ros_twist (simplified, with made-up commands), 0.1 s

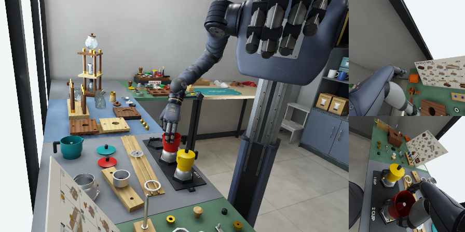R 171 -319 120, 0 0 -100, 95 30 0, 66, tips 14 6 125, 25 87 126, 6 87 125, -10 43 56, -22 42 51. L 631 38 536, 0 0 -100, -100 0 0, 96, tips 15 12 123, 21 -106 124, 4 -106 125, -13 -107 122, -28 -104 102. Base. Camera 949 86 538, -83 -43 -35, -50 86 11

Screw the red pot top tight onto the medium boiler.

right_twist: {linear: {x: 0.000, y: 0.000, z: 0.000}, angular: {x: 0.00, y: 0.00, z: 0.00}}
right_gripper: {position: 0.052}
right_thumb: {thumb_x: -0.002, thumb_y: -0.057, thumb_z: 0.023}
right_index: {index_x: -0.007, index_y: 0.024, index_z: 0.000}
right_middle: {middle_x: 0.002, middle_y: 0.032, middle_z: 0.010}
right_ring: {ring_x: 0.000, ring_y: 0.000, ring_z: 0.000}
right_little: {little_x: 0.000, little_y: 0.000, little_z: 0.000}
left_twist: {linear: {x: 0.000, y: 0.000, z: 0.000}, angular: {x: 0.00, y: 0.00, z: 0.00}}
left_gripper: {position: 0.096}
left_thumb: {thumb_x: 0.000, thumb_y: 0.000, thumb_z: 0.000}
left_index: {index_x: 0.000, index_y: 0.000, index_z: 0.000}
left_middle: {middle_x: 0.000, middle_y: 0.000, middle_z: 0.000}
left_ring: {ring_x: 0.000, ring_y: 0.000, ring_z: 0.000}
left_little: {little_x: 0.000, little_y: 0.000, little_z: 0.000}
cmd_vel: {linear: {x: 0.000, y: 0.000}, angular: {z: 0.00}}
